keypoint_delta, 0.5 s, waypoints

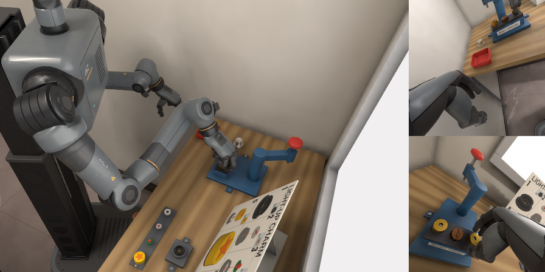R 119 850 717, 0 100 1, 79 1 -61, 32, tips 17 23 123, 26 71 125, 6 71 124, -13 40 67. L -90 888 994, -10 99 -1, -99 -10 -7, 40, tips 17 -18 123, 26 -75 124, 6 -75 125, -13 -40 67. Base. Camera 932, 5 71 70, 100 -6 0

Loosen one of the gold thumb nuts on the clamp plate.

R499500501504501507500500489t500500500i500501500r500500500 L499500500496499500505500501t500500500i500499500r500500499
